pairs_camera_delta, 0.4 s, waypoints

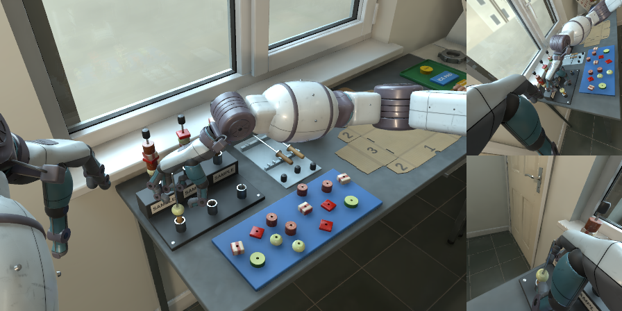R -129 116 952, -5 94 33, -97 -12 20, 28, tips 25 24 134, 25 90 135, 8 55 83. L -243 88 639, 3 78 62, -15 62 -77, 119, tips 22 14 152, 30 -130 154, 6 -130 154. Base. Camera 1576, -3 -78 -62

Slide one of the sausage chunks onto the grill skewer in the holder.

R: position x=+136 y=-26 z=+42 rotation rx=-0.2 ry=+1.2 rz=+1.0 grip=+3 thumb thumb_x=-1 thumb_y=-2 thumb_z=+1 index index_x=+0 index_y=+4 index_z=+1 middle middle_x=+0 middle_y=-1 middle_z=+9 | L: position x=+1 y=+0 z=+0 | base forward=+0 left=+0 turn_left=+0.0
